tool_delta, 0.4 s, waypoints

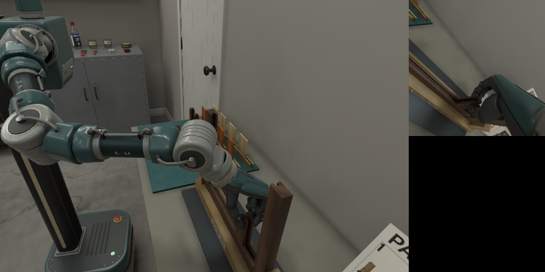R 99 419 359, 10 96 -24, 93 0 36, 15, tips 15 30 124, 24 61 125, 6 60 125, -10 43 56, -22 42 51. Base. Camera 571, 1 51 86, 100 -1 0

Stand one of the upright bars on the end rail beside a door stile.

R500500500500500500502t500499500i500502500m500502500r500499500l501499501 B500500500
